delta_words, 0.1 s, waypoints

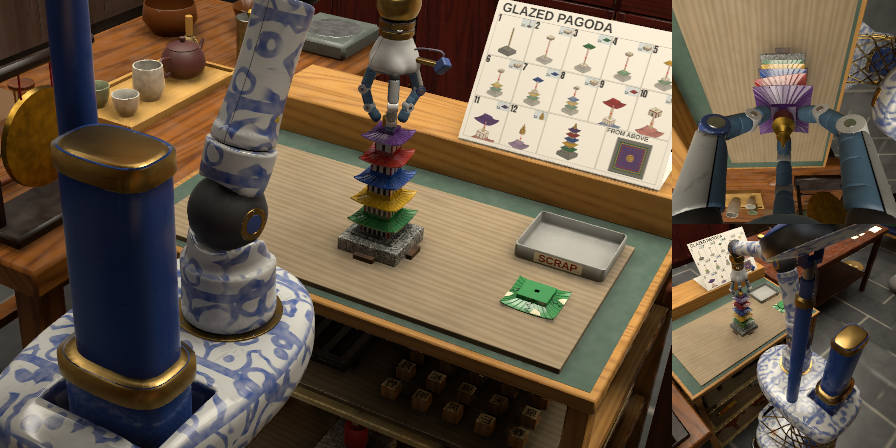R 123 706 1605, 0 100 -1, -87 -1 -49, 35, tips 0 -26 147, 23 13 146, -22 13 147. Base. Camera 1777, 2 50 87, 100 -4 0

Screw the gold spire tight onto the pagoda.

R right 0 cw 1 close 10t500505500i497498501m505497500 B500500500
